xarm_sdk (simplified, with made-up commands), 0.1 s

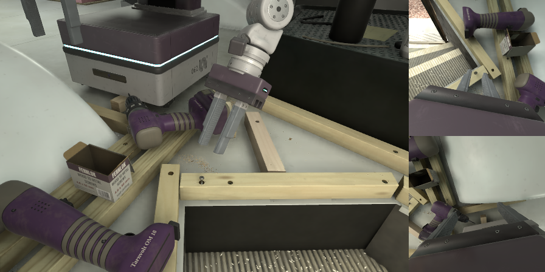R 401 58 274, 0 0 -100, 0 -100 0, 110. L 426 462 130, 51 -15 -85, -28 -96 0, 30. Camera 806 622 435, -74 -35 -57, -44 90 3
right.set_servo_cartesian([401.4, 57.6, 273.6, -179.9, -0.1, 0.0])
right.set_gripper_position(850)
left.set_servo_cartesian([425.5, 462.4, 129.6, -179.7, -32.1, -16.4])
left.set_gripper_position(231)

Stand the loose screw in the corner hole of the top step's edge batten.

right.set_servo_cartesian([401.4, 57.5, 273.6, -179.9, -0.1, 0.0])
left.set_servo_cartesian([420.8, 463.0, 153.9, -180.2, -32.1, -16.3])
